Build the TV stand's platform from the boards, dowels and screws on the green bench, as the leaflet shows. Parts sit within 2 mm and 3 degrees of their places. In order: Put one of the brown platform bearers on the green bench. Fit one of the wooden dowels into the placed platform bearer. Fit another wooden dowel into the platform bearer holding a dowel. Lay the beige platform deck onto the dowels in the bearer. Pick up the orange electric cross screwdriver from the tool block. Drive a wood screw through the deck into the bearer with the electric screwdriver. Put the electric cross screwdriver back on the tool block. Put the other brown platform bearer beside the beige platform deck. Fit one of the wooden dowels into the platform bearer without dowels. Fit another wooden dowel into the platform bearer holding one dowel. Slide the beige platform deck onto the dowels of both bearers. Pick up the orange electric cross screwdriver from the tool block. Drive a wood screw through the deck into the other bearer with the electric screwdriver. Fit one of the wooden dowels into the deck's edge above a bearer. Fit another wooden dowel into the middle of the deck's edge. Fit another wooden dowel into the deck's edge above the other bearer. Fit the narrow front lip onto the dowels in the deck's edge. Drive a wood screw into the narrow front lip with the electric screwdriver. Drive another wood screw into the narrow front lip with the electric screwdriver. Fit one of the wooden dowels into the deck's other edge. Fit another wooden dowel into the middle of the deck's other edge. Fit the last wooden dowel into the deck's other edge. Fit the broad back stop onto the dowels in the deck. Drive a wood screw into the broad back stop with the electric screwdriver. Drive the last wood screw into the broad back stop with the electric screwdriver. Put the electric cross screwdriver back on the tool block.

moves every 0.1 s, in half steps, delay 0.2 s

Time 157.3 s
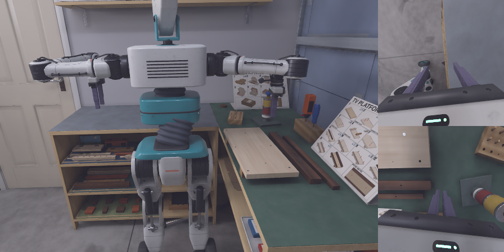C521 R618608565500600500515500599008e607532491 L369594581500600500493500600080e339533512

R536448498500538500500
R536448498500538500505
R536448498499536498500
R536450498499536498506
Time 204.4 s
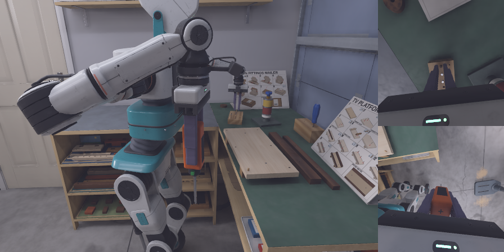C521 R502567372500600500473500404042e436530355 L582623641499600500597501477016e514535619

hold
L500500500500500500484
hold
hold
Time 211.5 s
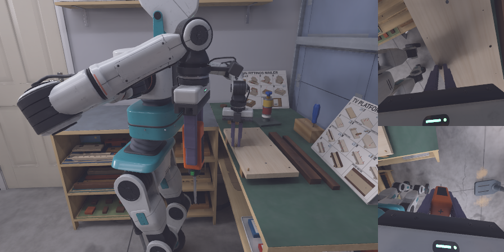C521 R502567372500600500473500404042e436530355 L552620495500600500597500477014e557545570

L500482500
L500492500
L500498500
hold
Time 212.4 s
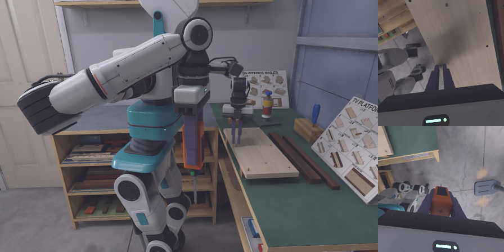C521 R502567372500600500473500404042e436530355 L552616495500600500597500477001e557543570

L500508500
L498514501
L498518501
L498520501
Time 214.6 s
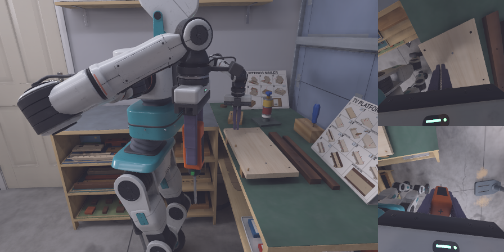C521 R502567372500600500473500404042e436530355 L559613532501600499597499477004e537538604

L520500606
L520502606502500499504
L520506606
L520508606
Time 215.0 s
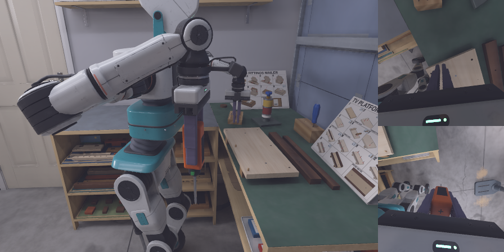C521 R502567372500600500473500404042e436530355 L564612555500600499597500477008e520535616

L520510606
L520512606500500500503
L520514606
L519516605
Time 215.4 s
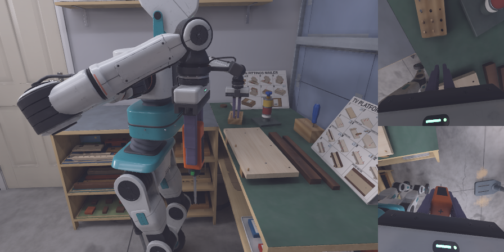C521 R502567372500600500473500404042e436530355 L568614579500600500597500477012e507532622

L518516601
L517516591
L513514570
L508510546503500500503
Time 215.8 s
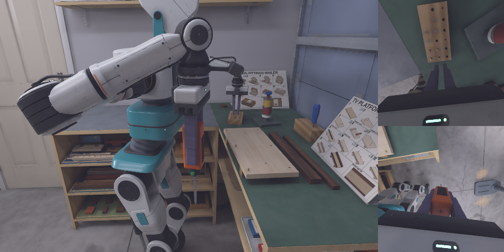C521 R502567372500600500473500404042e436530355 L572617601500600499597500477015e502531623

L504504523
hold
hold
hold
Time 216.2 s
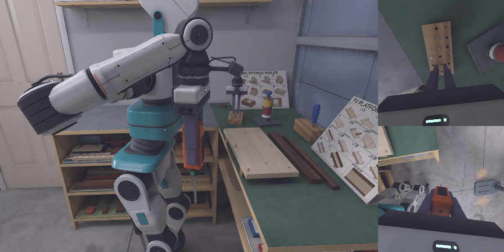C521 R502567372500600500473500404042e436530355 L574619612500600500597500477018e503531623

hold
hold
hold
L500512500
L500526500
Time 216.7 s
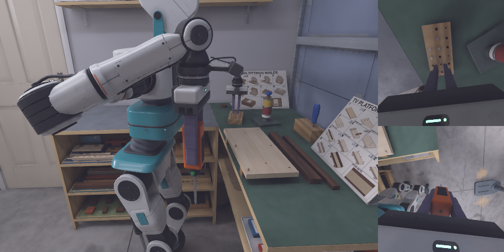C521 R502567372500600500473500404042e436530355 L574619612500600500597500477018e503531623

L500530500
L500524500
L500514500
hold
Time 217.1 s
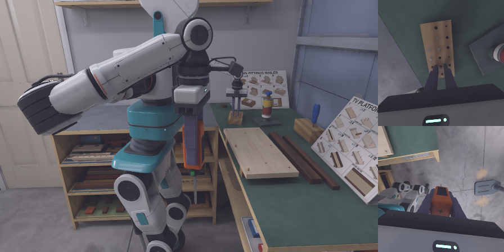C521 R502567372500600500473500404042e436530355 L574624612500600500597500477018e504532623

hold
L500500500500500500482
hold
hold
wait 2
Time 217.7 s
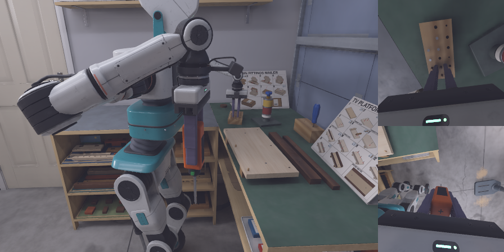C521 R502567372500600500473500404042e436530355 L574625612500600500597500477018e504532623

hold
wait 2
L501486502
L499470498
L494456487
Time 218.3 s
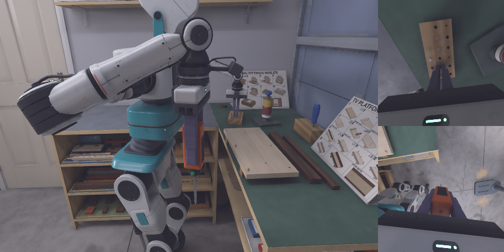C521 R502567372500600500473500404042e436530355 L574625612500600500597501477006e504532623

L489450472
L479458445
L471468420
L467476410
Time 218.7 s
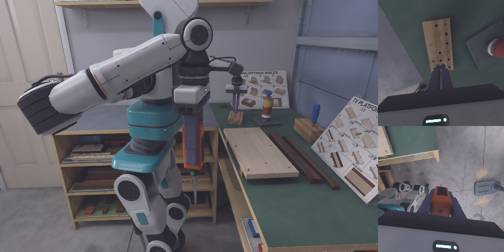C521 R502567372500600500473500404042e436530355 L573615608500600500597500477006e501531623

L464480407
L466486405
L466492405
L465498404
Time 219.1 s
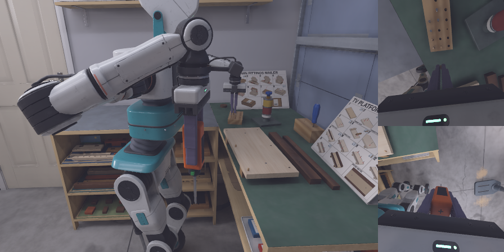C521 R502567372500600500473500404042e436530355 L565610588500600501597500477006e500530624

L465504404497500500500
L464508407
L464508407
L468508411
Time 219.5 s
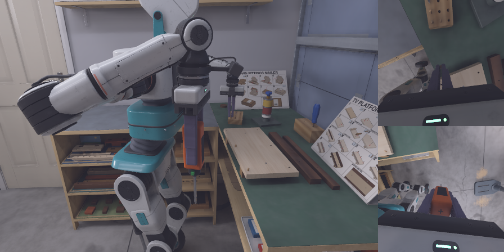C521 R502567372500600500473500404042e436530355 L558610567501600500597499477006e506532622

L471510420e560518472
L478508440e547512475
L486504462e531508481
L493504482
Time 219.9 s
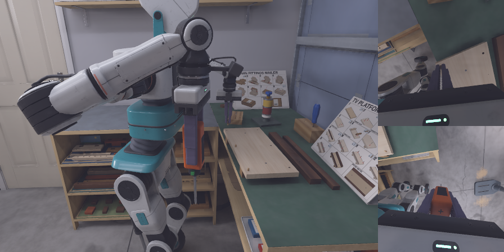C521 R502567372500600500473500404042e436530355 L551612549500600500597500477006e518536617

L498502494
hold
hold
hold
hold
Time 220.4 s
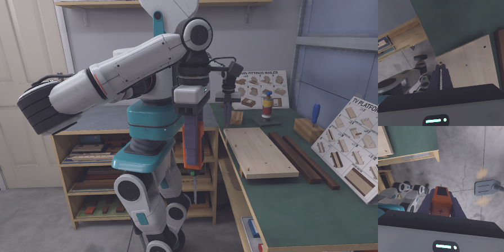C521 R502567372500600500473500404042e436530355 L550612545500600500597500477006e522537615

hold
L501510504
L501520507
L501522507
L501518504
L501512502
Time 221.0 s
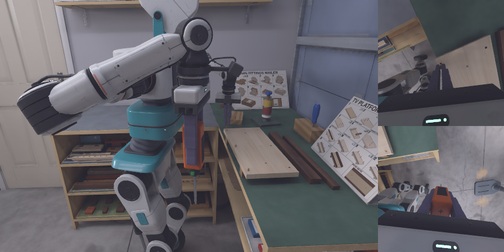C521 R502567372500600500473500404042e436530355 L550615546500600500597500477006e522537615

L500510500
L500510500
L500510500
hold
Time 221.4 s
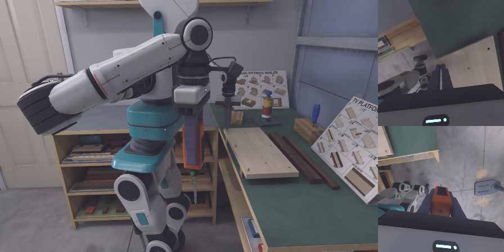C521 R502567372500600500473500404042e436530355 L550618546500600500597500477006e521538615

hold
hold
L500508500
L501514502
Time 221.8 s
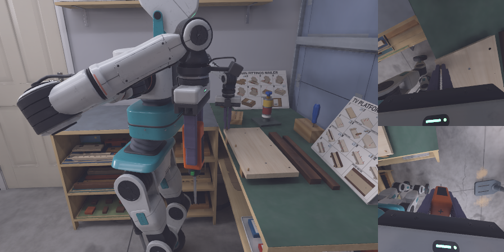C521 R502567372500600500473500404042e436530355 L550619546500600500597500477006e522538615

L500518500
L500518500
L501518502
hold
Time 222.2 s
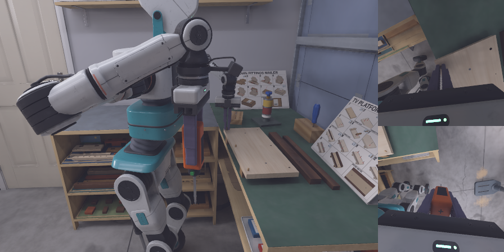C521 R502567372500600500473500404042e436530355 L550620546501600500597499477006e522539615

L501506502
L501498502500500500510
L500498500500500500508
hold
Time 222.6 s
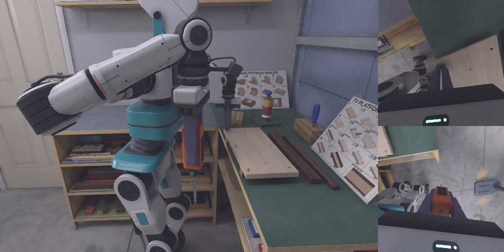C521 R502567372500600500473500404042e436530355 L550620546500600500597500477006e522539615

hold
hold
hold
L500498500
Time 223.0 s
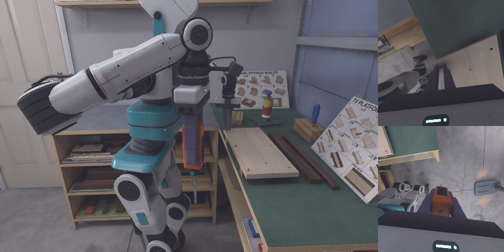C521 R502567372500600500473500404042e436530355 L550620546500600500597500477014e522539615

L500486500
L500478500
L500482500
L498490501
hold
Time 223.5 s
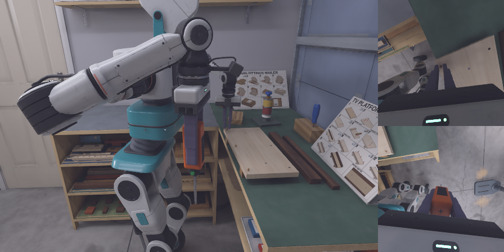C521 R502567372500600500473500404042e436530355 L550618546500600500597499477014e522538615

L501500502
L501502502500500500486
L500500500
hold
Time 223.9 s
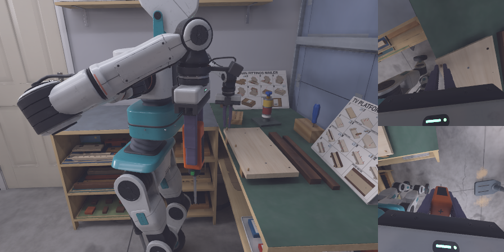C521 R502567372500600500473500404042e436530355 L550616547500600500597500477014e521538615

L500500500
L500502500
L500508500
L500516500
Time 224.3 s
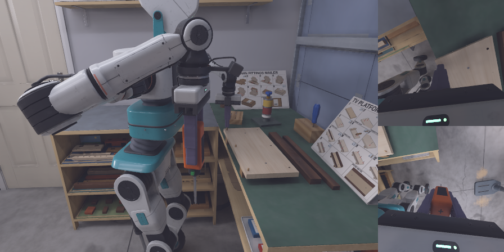C521 R502567372500600500473500404042e436530355 L550616546500600500597500477000e521538615

L500518500
L500518500
L500524500
L500526500
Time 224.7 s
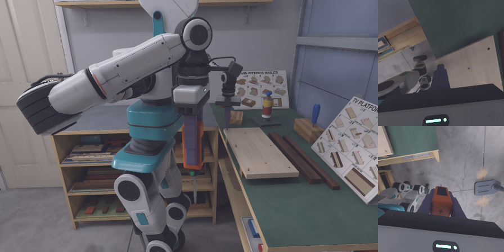C521 R502567372500600500473500404042e436530355 L550618546501600500597499477000e521538615

L498524501
L498524501
hold
hold
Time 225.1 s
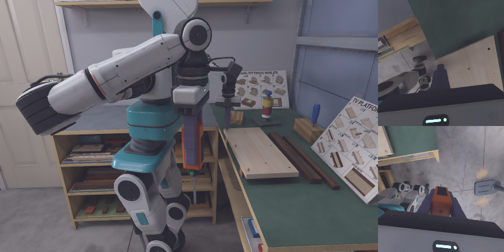C521 R502567372500600500473500404042e436530355 L550618546501600500597499477000e522539615

hold
hold
hold
L500524503
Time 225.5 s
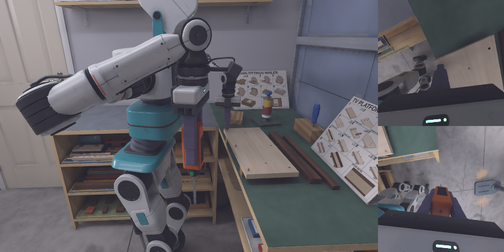C521 R502567372500600500473500404042e436530355 L550619546501600500597499477000e522539615

hold
L501526507
hold
hold
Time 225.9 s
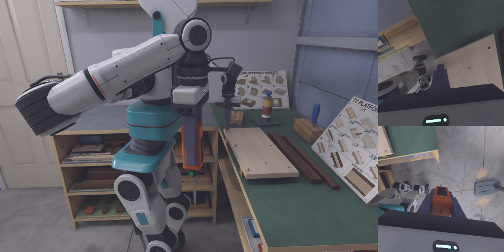C521 R502567372500600500473500404042e436530355 L550618545501600499597499477000e522539615

L498526507
hold
L498518507
L498502507
R503496503 L507488502
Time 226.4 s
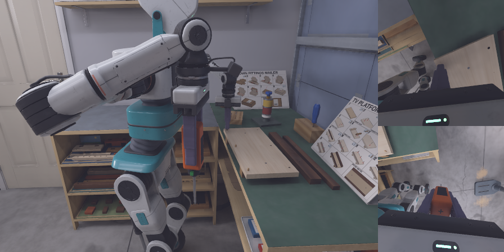C521 R502567372500600500473500404042e436530355 L550619546501600499597499477000e522539615

L535474483
L562472465
L578482459e563504454
L587488457e566502445
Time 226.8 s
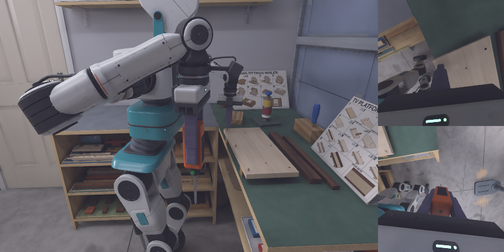C521 R502567372500600500473500404042e436530355 L554616545500600500597499477000e524539614

L590492454
L589496453
L590500454
L588504456
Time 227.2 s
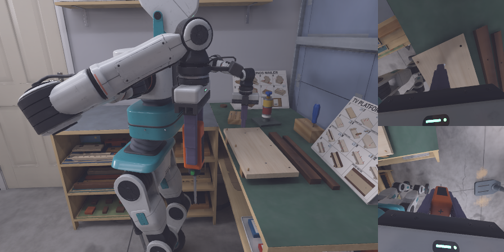C521 R502567372500600500473499404042e436530355 L572613535500600500597500477000e538540602

L590506454
L587508457
L581510459
L568510465500500497500e530500434
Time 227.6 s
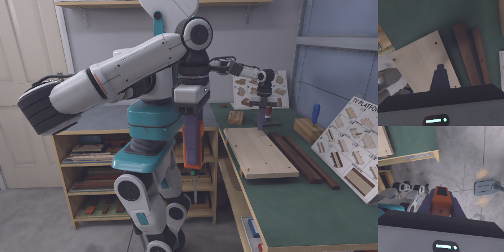C521 R502567372500600499473499404042e436530355 L591613525499600500597501477000e550543588

L550508475e521498450
L531506487e512498471
hold
hold
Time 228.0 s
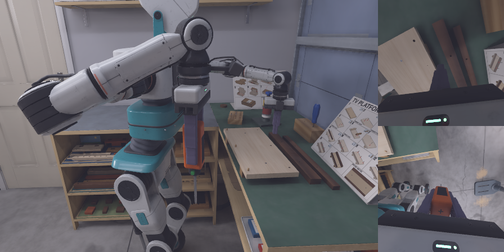C521 R502567372500600500473500404042e436530355 L606615518499600500597501477000e556543574

hold
hold
B504500497
B515500486
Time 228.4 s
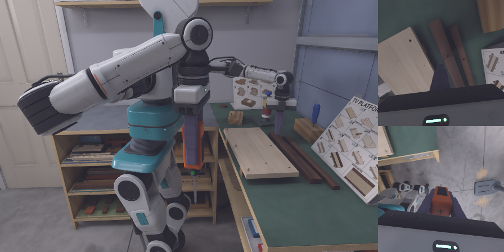C521 R502567372500600500473500404042e436530355 L607615517500600500597500477000e557543572

B531499471
R503500497 L505504496 B543498460
B546498457
B539499463
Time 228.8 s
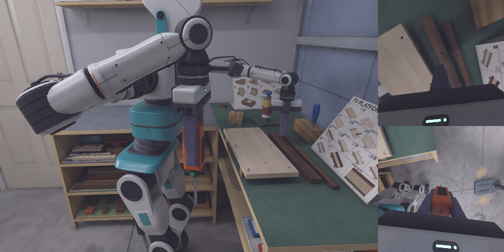C521 R503566369500600499469499405042e436530355 L614615509501600500596499473000e566543567

B525500476
hold
R497496503
hold
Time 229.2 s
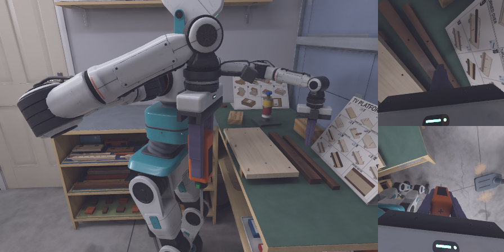C521 R506567359500600500459500409042e437530353 L632616486500600500593500463000e589543549

hold
hold
hold
hold
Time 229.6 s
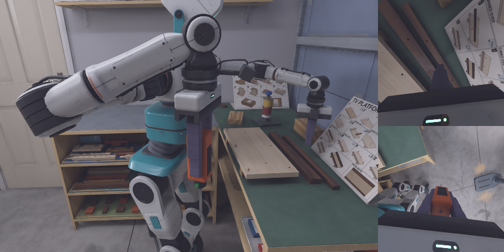C521 R505567359500600500459500409042e437530353 L631615487500600500593500463000e589543549

L500504500500496500510
L500508500500490500513
L500514500500482500500
L498518501500476500513
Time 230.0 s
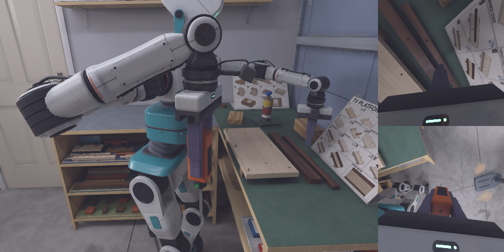C521 R505567359500600500459500409042e437530353 L631616487500600500594500465000e589543549

L498522501500472500500
L497524500500470500508
L497522500500470500500
L500518500500474500503
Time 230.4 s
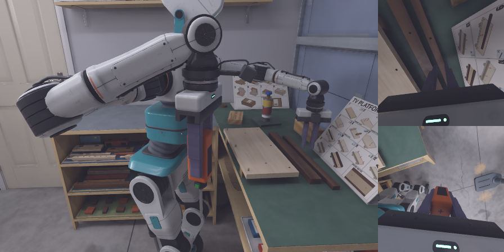C521 R505567359500600500459500409042e437530353 L631620487500600500599500483031e589545549

L500514500500482500500
L500510500500488500500
hold
L500502500
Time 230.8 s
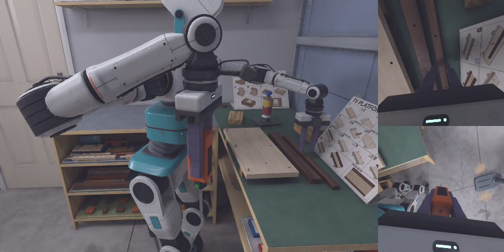C521 R505567359500600500459500409042e437530353 L631624487500600500600500500034e589547548

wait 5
L500510500
L501522502500498500500
L501530502
L502532499
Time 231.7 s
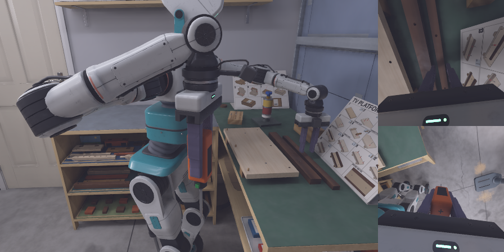C521 R505567359500600500459500409042e437530353 L631625487500600500600500502034e588548548

L500530500
L500524500
L500514500
hold
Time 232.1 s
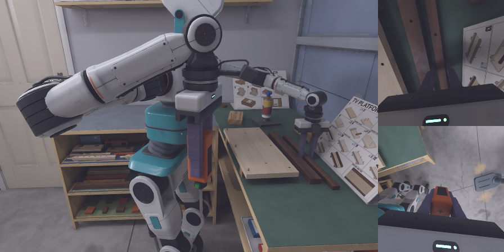C521 R505567359500600500459500409042e437530353 L631632487500600500600500503034e588551547

hold
L500500500499500498466
hold
hold
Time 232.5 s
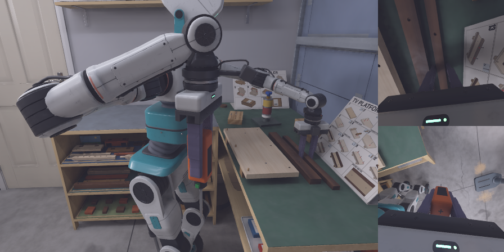C521 R505567359500600500459500409042e437530353 L631633487500600500600500502034e588552547

hold
hold
hold
hold
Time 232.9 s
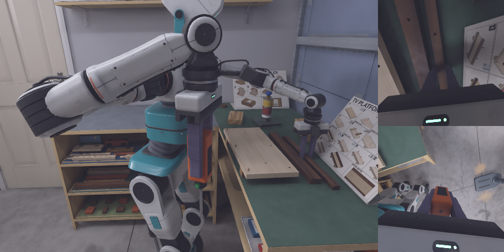C521 R505567359500600500459500409042e437530353 L631634487501600500600499502025e588552547

hold
L500482500
L500464500
L495440497e508468506
L483428493
L458436478
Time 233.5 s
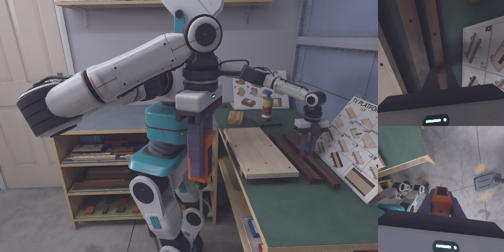C521 R505567359500600500459500409042e437530353 L631630487501600500600499502025e588551548

L429458463
L414474455501500502500
L409482452
L407484451
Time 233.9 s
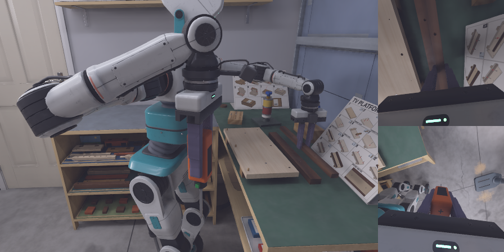C521 R505567359500600500459500409042e437530353 L622617482501600500600499503025e589545550

L407480451e505496472
L413478454e505492469
L422480459
L441486469
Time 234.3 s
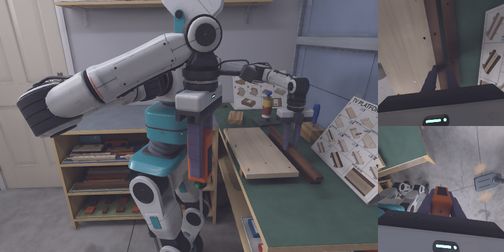C521 R505567359500600500459500409042e437530353 L602613471501600500600499503025e589545546

L462490480
L481494490
hold
L500498500
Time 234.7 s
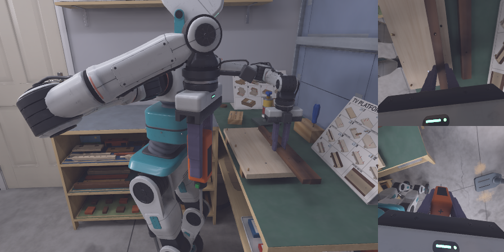C521 R505567359500600500459500409042e437530353 L589610464501600500600499503025e590545539

hold
B499500501
B491500505
B477500513
B462499523
